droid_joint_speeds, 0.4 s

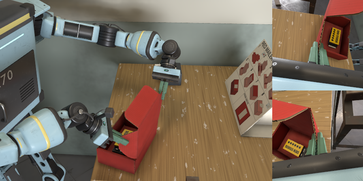R joints 87 33 -95 104 40 -49 60, 547 -46 179, 63 39 -67, 51 -86 -1, 2. L joints 74 34 -58 48 113 -82 -79, 592 243 179, 4 -76 -65, -99 -9 4, 2. Torso joints 519. Base. Camera 860 -729 917, -30 76 -58, 93 36 -1

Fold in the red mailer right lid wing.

[-0.10, -0.10, 0.07, 0.10, -0.33, -0.37, 0.39, 0.97, -0.33, 0.49, 0.03, 1.10, -0.24, 0.83, 0.96, 0.97, 0.000, 0.000, 0.000, 0.000]
